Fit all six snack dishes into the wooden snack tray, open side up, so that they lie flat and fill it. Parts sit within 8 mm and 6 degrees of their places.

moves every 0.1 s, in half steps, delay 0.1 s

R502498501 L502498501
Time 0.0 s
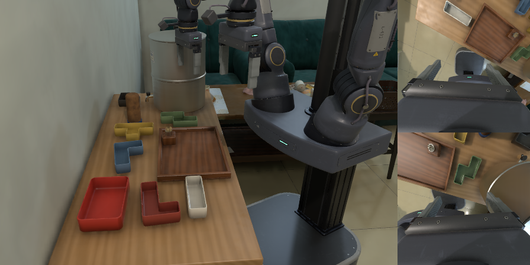C527 R489582534500600500451500587110e544500584 L522562445500600500451500587110e601499448

R507482498
R514454497500502500500
R524426498500506500500
R530406500500508500500
R534396517500510500500
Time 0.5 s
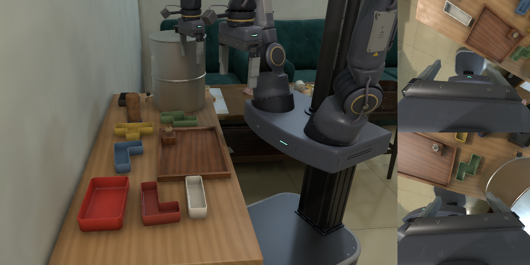C527 R493567533500600500454500589110e549500588 L522562445500600500451500587110e601499449

R534402542500514500500
R531422575500520500500
R526450599500522500500
R523474614500526500500 L502500501
R523492619501528498500
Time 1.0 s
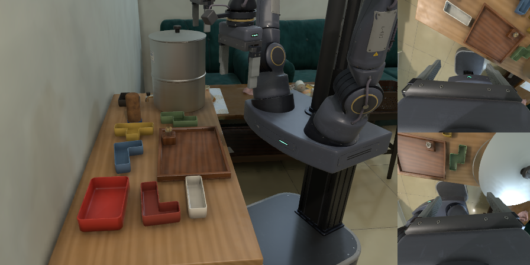C527 R501549554499600499472501596110e566502597 L522562445500600500451500587110e600499449

R530506619503530499500
R540520614502534501500
R549534605500538500500
R560548594501542498500
R563562584503546499500
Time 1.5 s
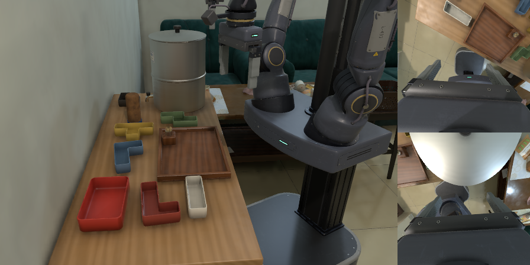C527 R513556584500600499506501600110e588509601 L522562445500600500451500587110e600499448

R560572575502550501500
R553582572502554501500
R543588569500556500500e543510475
R533588567500556500500e524502475
R526584563502552501500e505492474
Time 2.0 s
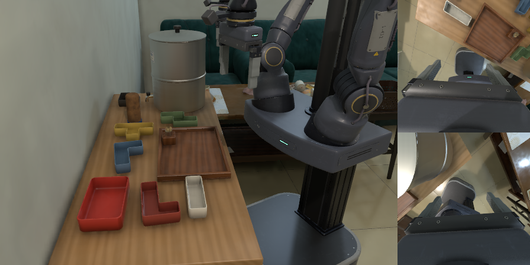C527 R526579604500600499554501584110e603513595 L522562445500600500451500587110e600499448

R522574552503546499500e493486478
R516558538500536500500
R511536523500522500500
R505512510
hold
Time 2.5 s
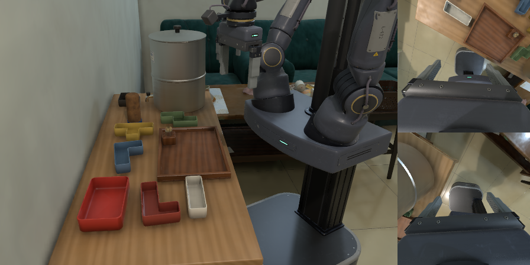C527 R530592613500600499575500566110e601510592 L522562445500600500451500587110e600499448

hold
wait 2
B500500499
B501497490
B504492476
B506486460
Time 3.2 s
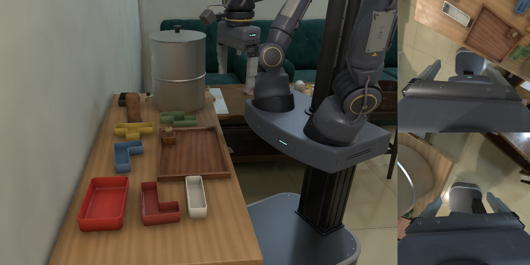C527 R532592616500600500577500564110e602510592 L519562449500600500454500589110e596499449

B507482448
B509479438
B509477433
B509477431
B509478435
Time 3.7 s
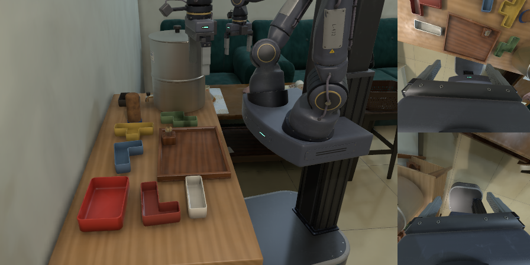C527 R545592638500600499590500544110e608510598 L494562478500600500476500597110e570499461

B508480442
B506484454
B504489467
B503495483
hold
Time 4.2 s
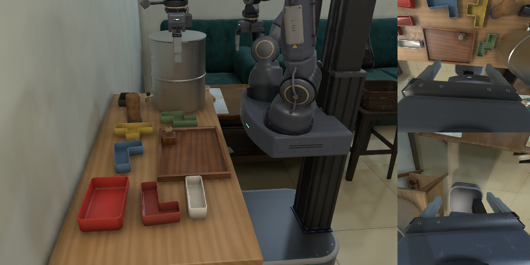C527 R557592651500600499595500530110e613510601 L481562501500600500491500600110e554499471

hold
hold
hold
hold
hold
L481514512501488496460
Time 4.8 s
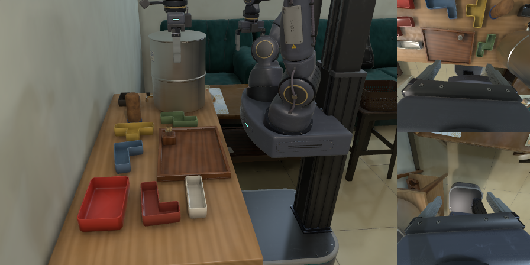C527 R557592650500600499595500530110e613510601 L481562500500600500491500600110e554499471

L458528528501474492460
L437542539502464488460
L425550550505456487460
L422554557507450487460
L422556563507448486460
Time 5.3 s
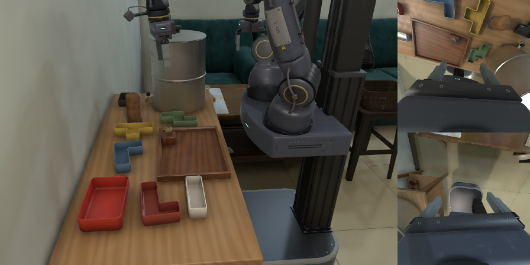C527 R557592650500600500595500530110e613510601 L466572510509599504461500592070e531507483

L424558570509448486460
L427560578510448489460
L435558581512450490460
L440558585514450490474
L443560594515448493500
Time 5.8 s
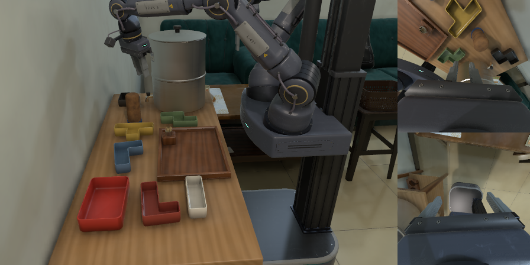C527 R557592650500600500595500530110e613510601 L447589532517597520422501563012e509526497

L450556597515448495500
L455558601517446495500
L459558598518448498500
L466562590517450500500
L472566579515454499500
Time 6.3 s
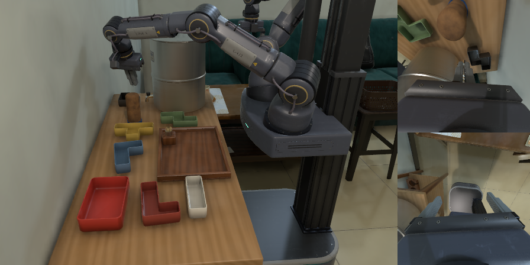C527 R557592650500600499595500530110e613510601 L434605558508592539402500519004e501541508

L480560555513462500500
L487548529510472501500
L494526511508484503500
L500506500
hold
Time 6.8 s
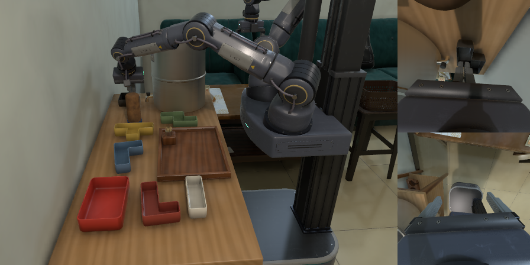C527 R557592650500600499595500530110e613510601 L430619569497588548400501492004e500544510

hold
hold
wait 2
L503496497
hold
hold
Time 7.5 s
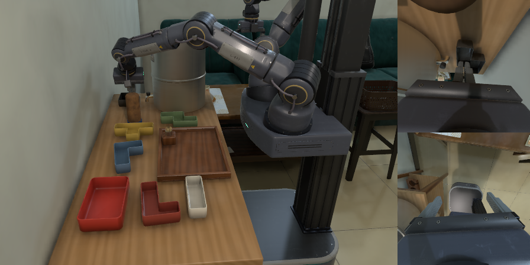C527 R557592650500600499595500530110e613510601 L430618569497588548400500493004e500544510

L503498499
hold
L503506499
L501522496500498500500
L502536494
L503542497
L503538499
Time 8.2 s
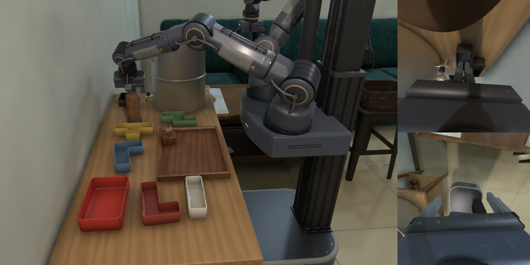C527 R557592650500600499595500530110e613510601 L430624568496588548400500492004e499547510

L503528499
L501514498499500502516
hold
hold
L503498499
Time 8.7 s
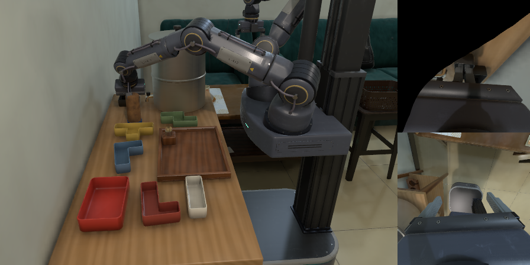C527 R557592650500600499595500530110e613510601 L430630568496588548400500492004e498549510

hold
hold
hold
hold
L501468498
L503434497
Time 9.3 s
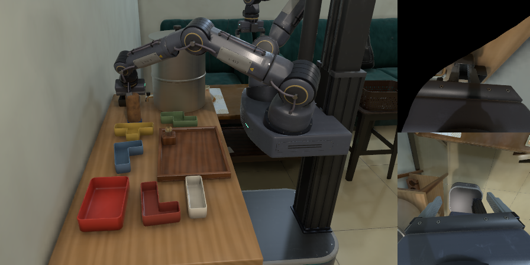C527 R556592650500600499595500530110e613510601 L430629568496588547400500492018e499547510

L509406486
L516396472
L525394449500498500500
L535404432
L546416419
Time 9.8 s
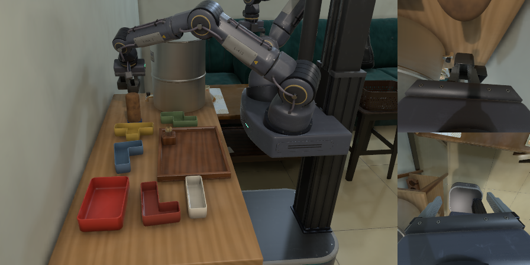C527 R557592650500600499595500530110e613510601 L434604560495588547400500491018e508529502

L555430411
L562448405
L570464400500502500500
L574486399501506498500
L578502402501508498500
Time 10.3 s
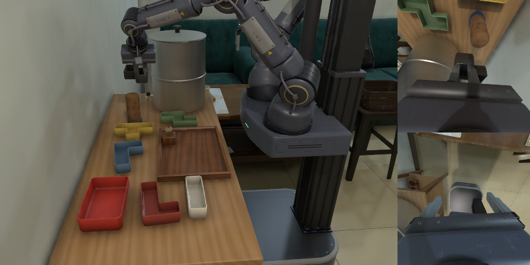C527 R557592650500600499595500530110e613510601 L450589535495588548400499492018e525511483

L579516403500508500500
L581526406500506500500
L581532406500504500500
L579534409500504500500
L582536408
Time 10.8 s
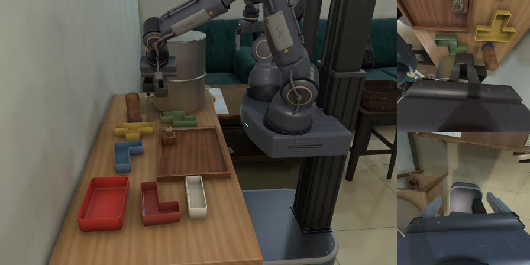C527 R557592650500600499595500530110e613510601 L471595509498588548400499497018e541505468

L579536409
L581534410499498497500
L580534412499496497500
L577534415500494500500
L579534416500494500500
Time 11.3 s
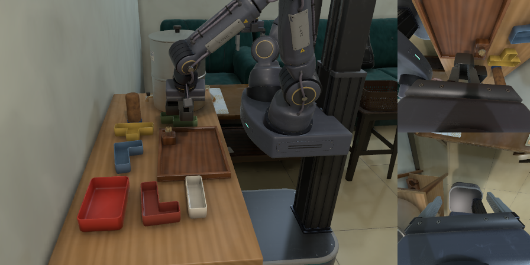C527 R557592650500600499595500530110e613510601 L493605484498588548400500496018e554503460

L575534421500494500500
L566536428500494500500
L551536446
L534532463498498499500
L517520483498498499500
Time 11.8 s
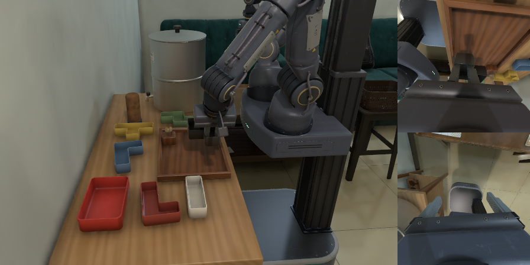C527 R557592650500600500595500530110e613510601 L510615465495588548400499491018e558503456

hold
L500500500
hold
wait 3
L497500501
hold
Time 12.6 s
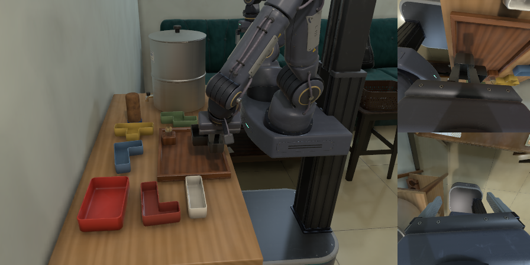C527 R557592650500600500595500530110e613510601 L511617464495588547400500490018e558504456

hold
hold
L499504502
L499512502
L500522500
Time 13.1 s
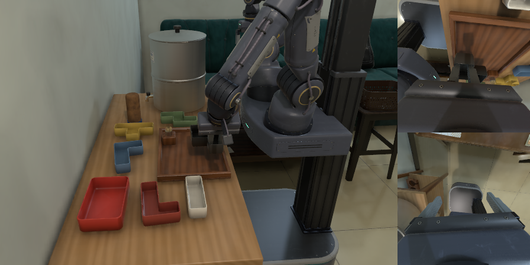C527 R557592650500600500595500530110e613510601 L511619464495588547400500490018e556504455

L500526500
L502530501
L502532501
L502526501
L500518500
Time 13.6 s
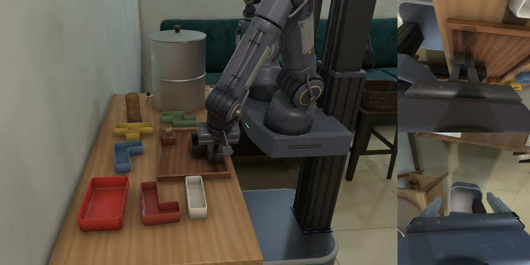C527 R557592650500600500595500530110e613510601 L511627464495588547400500490018e550507453

L500510500
hold
hold
L500500500500500500491
hold
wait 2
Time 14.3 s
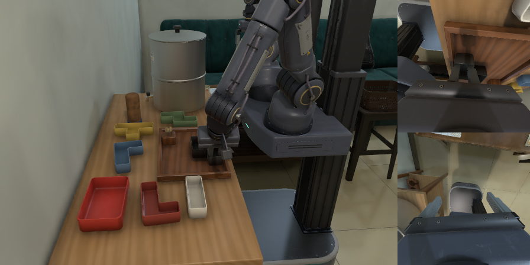C527 R557592650500600500595500530110e613510601 L511628464495588547400500490007e548508452

L502498501
hold
hold
hold
L501472498
L497446490496500499503
